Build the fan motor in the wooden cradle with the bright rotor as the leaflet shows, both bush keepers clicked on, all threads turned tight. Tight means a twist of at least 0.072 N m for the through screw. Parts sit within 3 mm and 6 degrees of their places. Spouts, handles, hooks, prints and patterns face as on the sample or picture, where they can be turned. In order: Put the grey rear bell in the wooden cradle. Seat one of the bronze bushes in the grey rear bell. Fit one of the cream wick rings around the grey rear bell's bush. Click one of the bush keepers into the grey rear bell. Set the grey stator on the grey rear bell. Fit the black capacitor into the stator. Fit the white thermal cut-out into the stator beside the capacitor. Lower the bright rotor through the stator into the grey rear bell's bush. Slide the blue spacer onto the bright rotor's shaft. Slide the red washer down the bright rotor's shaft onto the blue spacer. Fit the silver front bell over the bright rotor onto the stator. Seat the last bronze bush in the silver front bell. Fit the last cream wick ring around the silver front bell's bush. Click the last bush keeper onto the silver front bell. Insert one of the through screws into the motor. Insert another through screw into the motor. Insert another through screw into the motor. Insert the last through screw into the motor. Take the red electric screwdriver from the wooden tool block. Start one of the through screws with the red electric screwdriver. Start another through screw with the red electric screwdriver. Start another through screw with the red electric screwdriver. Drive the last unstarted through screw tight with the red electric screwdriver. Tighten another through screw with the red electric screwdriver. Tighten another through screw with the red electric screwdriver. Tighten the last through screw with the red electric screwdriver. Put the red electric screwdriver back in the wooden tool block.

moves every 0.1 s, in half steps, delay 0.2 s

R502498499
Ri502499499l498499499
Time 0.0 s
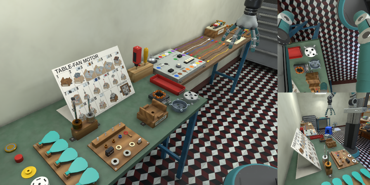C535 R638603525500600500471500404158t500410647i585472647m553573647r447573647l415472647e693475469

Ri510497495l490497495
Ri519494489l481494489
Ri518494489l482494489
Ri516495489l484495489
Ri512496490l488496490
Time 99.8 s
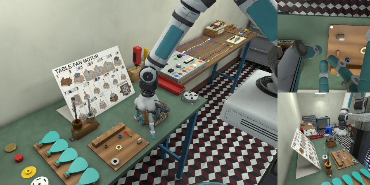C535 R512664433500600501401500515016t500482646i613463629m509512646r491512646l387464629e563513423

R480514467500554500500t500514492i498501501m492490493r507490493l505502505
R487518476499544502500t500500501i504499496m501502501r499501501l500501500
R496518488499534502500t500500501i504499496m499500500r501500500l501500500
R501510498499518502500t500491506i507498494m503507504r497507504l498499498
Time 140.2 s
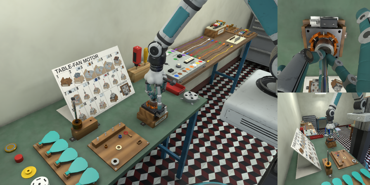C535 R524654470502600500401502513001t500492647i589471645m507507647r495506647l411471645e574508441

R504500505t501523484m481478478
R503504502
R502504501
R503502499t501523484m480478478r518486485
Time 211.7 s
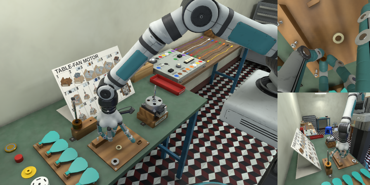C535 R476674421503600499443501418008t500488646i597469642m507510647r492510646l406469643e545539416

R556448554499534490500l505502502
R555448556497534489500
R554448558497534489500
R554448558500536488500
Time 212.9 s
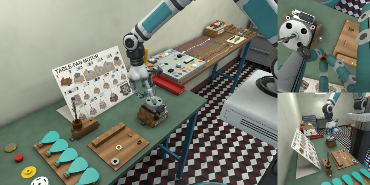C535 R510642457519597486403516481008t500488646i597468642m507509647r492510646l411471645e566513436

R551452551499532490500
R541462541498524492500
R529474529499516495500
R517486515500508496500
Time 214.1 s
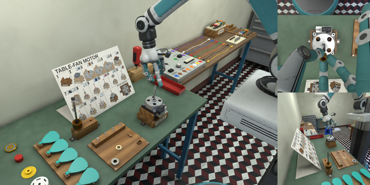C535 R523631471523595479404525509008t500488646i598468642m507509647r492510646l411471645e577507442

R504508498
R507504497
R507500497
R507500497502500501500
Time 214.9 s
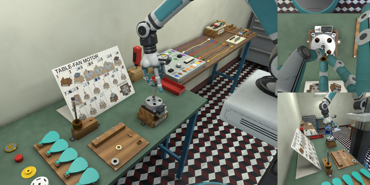C535 R523636470519596482403522510008t500488646i598468642m507509647r492510646l411471645e576508442

R507500497520500521500
R504502498519500518500r508494494
R504502498512500512500
hold
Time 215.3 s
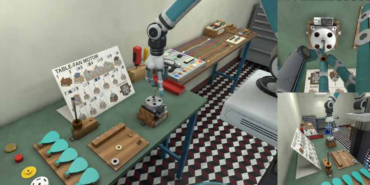C535 R524636469503600497401504512008t500488646i598468642m507509647r493510646l411471645e583501437

hold
Rm493492494r506493495
R502502501
R503520502
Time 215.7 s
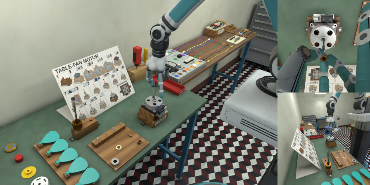C535 R524636469500600500401500512008t500488646i598468642m508509647r493510646l411471645e585499435

R504542500
R503558499
R503564499
R504556500
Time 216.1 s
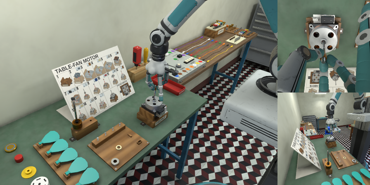C535 R524643469500600500401500512008t500488646i598468642m507509647r493510646l411471645e582501437

R504544500
R504528500
R503516499
R502508501
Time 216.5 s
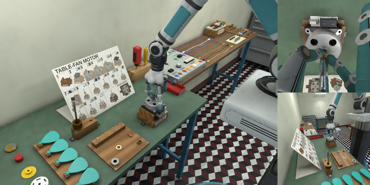C535 R524654470500600500401500512008t500488646i598468642m507509647r493510646l411471645e575507441

R503506499
R503504499
R503502499
hold
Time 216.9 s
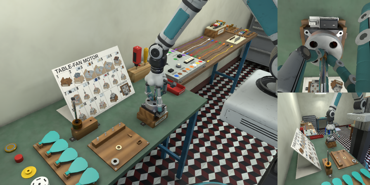C535 R524656470500600500401500512008t500488646i598468642m507509647r493510646l411471645e574509441

hold
R503498499
hold
hold
hold
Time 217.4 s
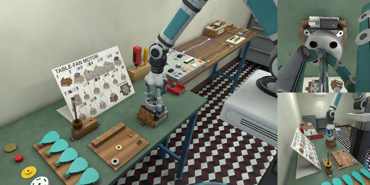C535 R524656470500600500401500512008t500488646i598468642m507509646r493510646l411471645e574509441

hold
hold
hold
hold
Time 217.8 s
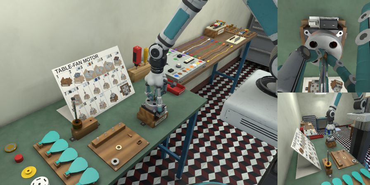C535 R524656469500600500401500512008t500488646i598468642m507509647r493510646l411471645e574509441

Rt500508496m495495497r505496497
Rt500502499i501500500m499498499r501499499
Rt500499500m501500500r500501500
hold
Rt500499500m500501500r500501500
Ri499500501m500501500r499501500
Rt500497500i500500501m502503500r498502500l498500499
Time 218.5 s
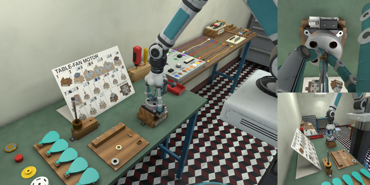C535 R524656469500600500401500512011t500486647i598469641m508510647r492511646l411471645e574509441

Rt500497499m502503499
Ri502499499l497499499
Rt500499500i506498495m501502500l488496493
Ri508497494l485495491
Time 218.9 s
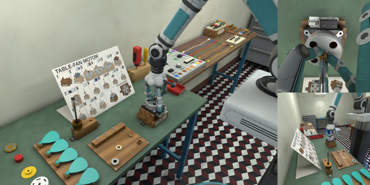C535 R524656469500600500401500512015t500484647i598468642m509512647r491513646l410471644e574509441

Ri512496490l485495490
Rl488496491
Ri508497493l492497494
Rl495498496
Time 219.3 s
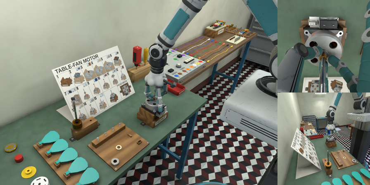C535 R524656469500600500401500512018t500483647i605466636m510514646r490513646l396467636e574509441

Rt500502500m499499500r501499500l497499497
Rt500505500m497496500r503497501
Rt500505500
Rt500505500m497496500r503496500
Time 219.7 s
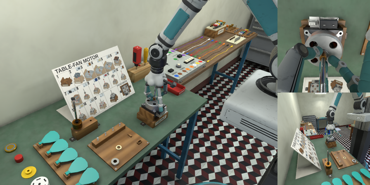C535 R524656469500600500401500512018t500483647i613463629m510514647r490513646l387464629e574509441

Rt500501500m497496500
Rt500502499m499499499
Rt500507496i499501501m497496497r504495497l497499497
Rt500511494i495502504m495494495r506492495l501500500
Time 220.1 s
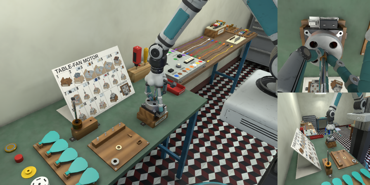C535 R524656469500600500401500512011t500487648i613463629m508510647r492511648l391465633e574509441

Rt500512493i493502506m494492494r507491494l504501503
Rt500512493i494502505l505502504
Ri494502505l504501503
Rt500511494i494502505
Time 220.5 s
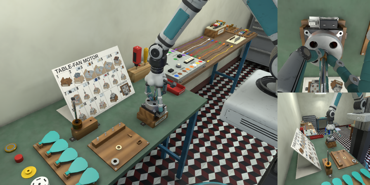C535 R524656469500600500401500512009t500488647i609465633m507510647r492510647l395466636e574509441

Ri494502504r507491493l501500500
Ri494502504m494492495
hold
Ri494502504r507491494
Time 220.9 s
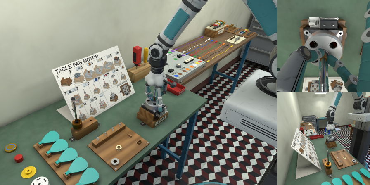C535 R524656469500600500401500512008t500488646i602467638m507510646r492510647l401468641e574509441

R504498500
hold
R506498501
hold
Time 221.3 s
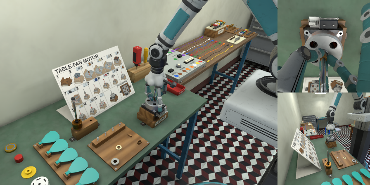C535 R524656469500600500401500512008t500488647i596469642m507510647r492510647l405469643e574509441

R503498502
hold
R501498503
hold
